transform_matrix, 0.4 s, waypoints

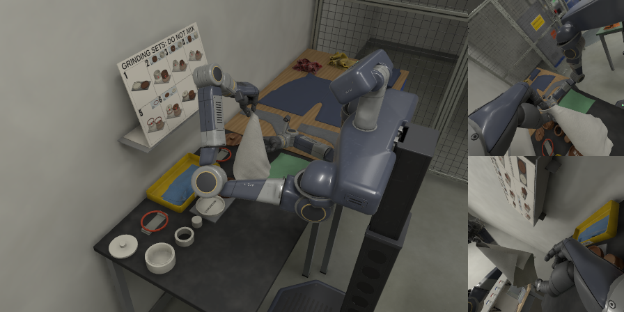R 414 -181 192, -38 88 27, 92 39 3, 27, tips 15 18 124, 15 76 126, 7 44 75, -10 40 66, -21 39 59. L 398 -4 472, -6 -22 -97, 39 89 -22, 0, tips 13 -40 125, 17 -52 126, 7 -45 63, -10 -43 56, -22 -42 51. Base. Camera -92 982 1170, 38 -68 -63, -87 -49 1
right matrix: 0.083 0.920 -0.384 0.414 -0.262 0.392 0.882 -0.181 0.961 0.028 0.274 0.192; gripper: 0.027; thumb: 0.015 0.018 0.124; index: 0.015 0.076 0.126; middle: 0.007 0.044 0.075; ring: -0.010 0.040 0.066; little: -0.021 0.039 0.059
left matrix: -0.920 0.388 -0.055 0.398 0.390 0.895 -0.216 -0.004 -0.034 -0.220 -0.975 0.472; gripper: 0.000; thumb: 0.013 -0.040 0.125; index: 0.017 -0.052 0.126; middle: 0.007 -0.045 0.063; ring: -0.010 -0.043 0.056; little: -0.022 -0.042 0.051
base: 0.000 0.000 0.000

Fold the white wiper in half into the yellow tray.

right matrix: 0.152 0.912 -0.382 0.413 -0.350 0.411 0.842 -0.180 0.924 0.006 0.382 0.182; gripper: 0.026; index: 0.015 0.075 0.126
left matrix: -0.857 0.511 -0.072 0.398 0.514 0.830 -0.217 -0.013 -0.051 -0.223 -0.974 0.473; thumb: 0.016 -0.053 0.121; index: 0.018 -0.039 0.121; ring: -0.010 -0.044 0.056; little: -0.021 -0.041 0.051
